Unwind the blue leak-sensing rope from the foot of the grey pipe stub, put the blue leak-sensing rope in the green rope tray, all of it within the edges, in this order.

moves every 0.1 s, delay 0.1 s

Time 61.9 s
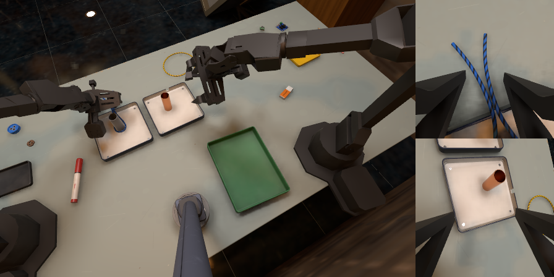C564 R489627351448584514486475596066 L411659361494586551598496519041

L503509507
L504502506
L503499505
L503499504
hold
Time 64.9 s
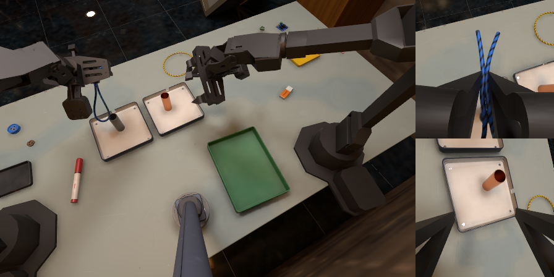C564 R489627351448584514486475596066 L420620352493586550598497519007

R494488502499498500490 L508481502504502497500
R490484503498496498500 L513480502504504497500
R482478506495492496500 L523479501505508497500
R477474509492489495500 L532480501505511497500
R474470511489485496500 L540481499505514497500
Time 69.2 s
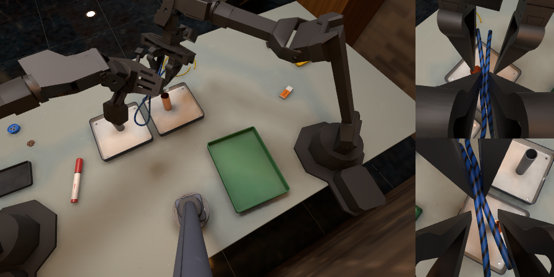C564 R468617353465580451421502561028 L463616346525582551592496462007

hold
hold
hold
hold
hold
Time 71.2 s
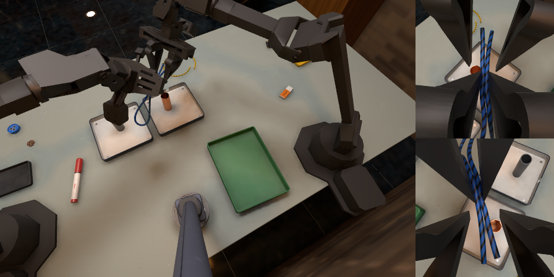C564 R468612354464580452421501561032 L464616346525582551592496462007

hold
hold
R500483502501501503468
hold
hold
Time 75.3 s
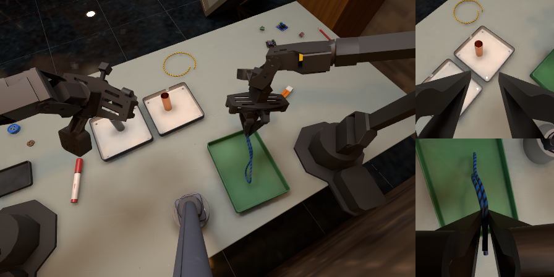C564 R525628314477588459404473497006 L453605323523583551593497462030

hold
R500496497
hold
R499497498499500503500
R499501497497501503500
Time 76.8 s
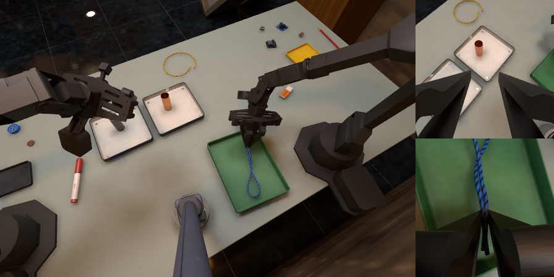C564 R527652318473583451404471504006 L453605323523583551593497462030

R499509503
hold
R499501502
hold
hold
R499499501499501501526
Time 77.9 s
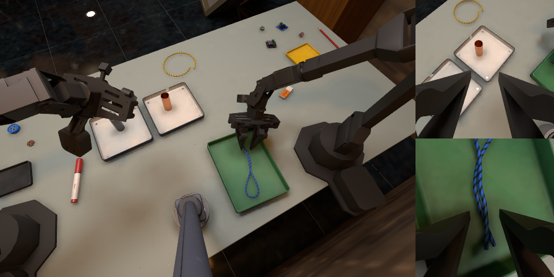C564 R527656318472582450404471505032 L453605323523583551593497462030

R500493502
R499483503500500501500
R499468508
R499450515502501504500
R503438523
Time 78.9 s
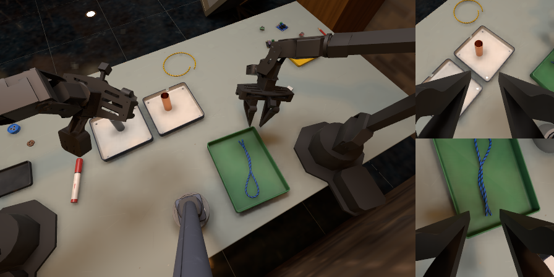C564 R532632327473583451404472505032 L453605323523583551593497462030

R500484507502501502500
R498489504
hold
R497492503502501503500
hold
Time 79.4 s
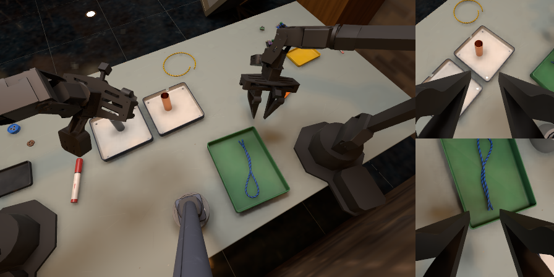C564 R534628329473583451404472505032 L453605323523583551593497462030

hold
hold
hold
hold
hold
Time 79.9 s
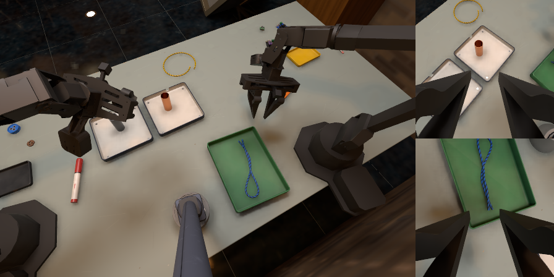C564 R534628329473583451404472505032 L453605323523583551593497462030

hold
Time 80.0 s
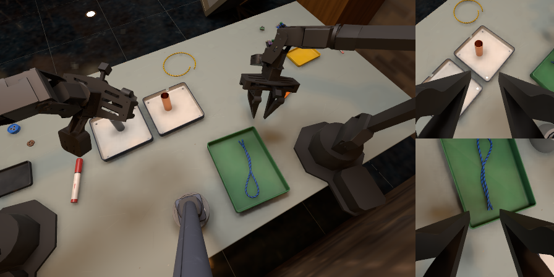C564 R534628329473583451404472505032 L453605323523583551593497462030

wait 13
R497493503
done
